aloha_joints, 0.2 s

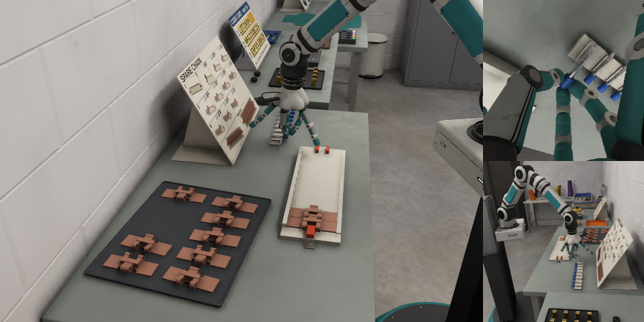R joints 41 35 100 0 42 85, 484 -374 53, 4 -4 -100, -59 -81 1, 9, tips 0 -12 147, 106 -34 135, 8 11 147, -7 9 147, -107 -35 134. Torso joints 712. Base. Camera 764 912 703, -9 -86 -50, -99 11 -2
[0.722, 0.620, 1.737, -0.005, 0.729, 1.479, 0.06, 0.000, -0.012, 0.147, 0.106, -0.034, 0.135, 0.008, 0.011, 0.147, -0.007, 0.009, 0.147, -0.107, -0.035, 0.134, 0.712, 0.000, 0.000, 0.000]

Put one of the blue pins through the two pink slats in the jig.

[0.666, 0.546, 1.851, -0.019, 0.696, 1.527, 0.00, 0.000, -0.009, 0.145, 0.110, -0.035, 0.132, 0.006, 0.008, 0.145, -0.006, 0.009, 0.147, -0.107, -0.035, 0.134, 0.712, 0.000, 0.000, 0.000]
